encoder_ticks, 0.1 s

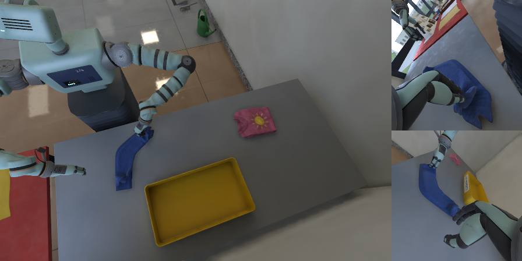R joints 98 64 -94 103 123 -41 -11, 513 -106 133, 0 0 -100, 34 94 0, 34, tips 12 16 104, 18 62 105, 4 63 105. L joints 46 81 -54 133 88 -59 18, 365 210 48, -7 12 -99, -47 87 14, 0, tips 13 -35 105, 18 -45 106, 3 -43 107. Torso joints 215. Base. Camera 811 331 998, -36 16 -92, 31 95 4
3166,2775,979,3217,3442,1576,1918,34,12,16,104,18,62,105,4,63,105,2572,2974,1433,3565,3051,1381,2252,0,13,-35,105,18,-45,106,3,-43,107,215,0,0,2048

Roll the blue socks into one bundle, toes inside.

3166,2776,979,3218,3442,1577,1918,34,12,16,104,18,61,105,4,63,105,2679,2902,1373,3539,3113,1199,2368,0,14,-55,97,16,-30,100,4,-35,102,215,0,0,2048
